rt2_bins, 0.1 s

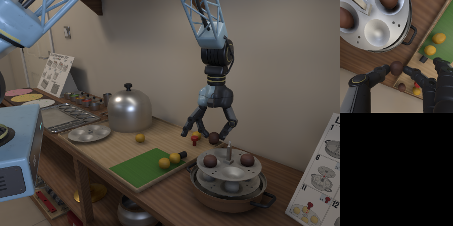R 712 137 950, 1 -1 -100, -73 68 -1, 32, tips 0 -28 176, 30 101 173, 0 27 177, -30 102 173. Camera 260 -597 1328, 34 88 -34, 93 -37 -1

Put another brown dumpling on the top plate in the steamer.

0 124 113 135 128 128 128 227 128 128 128 128 128 128 128 128 128 128 128 128
